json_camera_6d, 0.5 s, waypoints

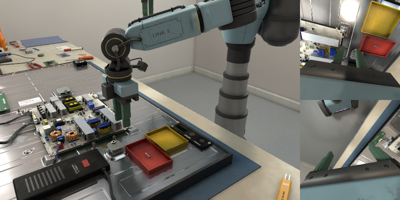R -7 -373 1118, 3 90 43, -20 42 -88, 110. L -76 53 695, 2 90 44, 56 35 -75, 34. Camera 1245, -3 -90 -43
{"right": {"position": [-0.007, -0.373, 1.118], "rotation": [0.980, 0.062, -0.191, -0.199, 0.424, -0.884], "gripper": 0.110}, "left": {"position": [-0.076, 0.053, 0.695], "rotation": [0.829, -0.258, 0.495, 0.558, 0.351, -0.752], "gripper": 0.034}}

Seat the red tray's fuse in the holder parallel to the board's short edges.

{"right": {"position": [-0.007, -0.373, 1.118], "rotation": [0.980, 0.062, -0.191, -0.199, 0.424, -0.884], "gripper": 0.110}, "left": {"position": [-0.014, 0.100, 0.640], "rotation": [0.832, -0.258, 0.491, 0.554, 0.352, -0.754], "gripper": 0.034}}
